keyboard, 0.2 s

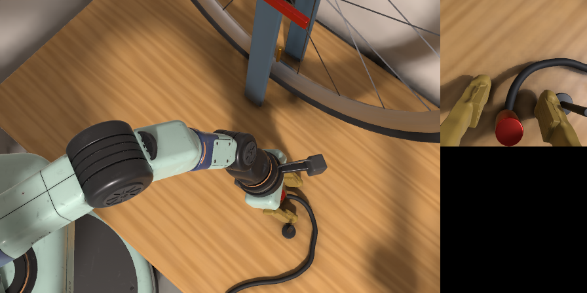R 117 850 202, 45 89 -8, -18 0 -98, 46. Camera 1320, 0 94 33, 100 0 0

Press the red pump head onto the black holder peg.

-
